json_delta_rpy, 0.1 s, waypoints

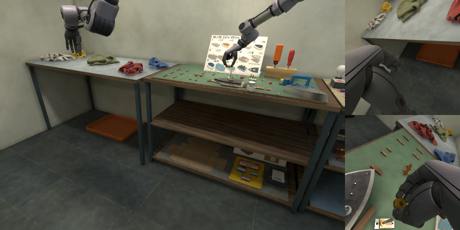R 275 -455 891, 0 -1 -100, 74 67 -1, 17, tips 15 31 124, 22 62 126, 5 62 125, -12 43 56, -28 40 51. L 592 425 985, 0 0 -100, -100 0 0, 96, tips 15 12 123, 26 -105 124, 5 -106 125, -16 -106 122, -40 -102 103. Base. Camera -694 491 1141, 80 -43 -43, -47 -88 1

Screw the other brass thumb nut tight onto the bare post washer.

{"right": {"position": {"x": -14.9, "y": 13.2, "z": 0.6}, "rotation": {"roll": 0.7, "pitch": 0.1, "yaw": 26.8}, "grip": 0.02, "thumb": {"thumb_x": 1.9, "thumb_y": 13.3, "thumb_z": -4.1}, "index": {"index_x": -1.0, "index_y": -7.9, "index_z": -2.3}, "middle": {"middle_x": 0.0, "middle_y": -6.7, "middle_z": -2.3}, "ring": {"ring_x": 0.1, "ring_y": 0.0, "ring_z": -0.1}, "little": {"little_x": 0.2, "little_y": 0.1, "little_z": -0.1}}, "left": {"position": {"x": 0.0, "y": 0.3, "z": -0.3}}, "base": {"forward": -0.3, "left": -0.2, "turn_left": 0.0}}
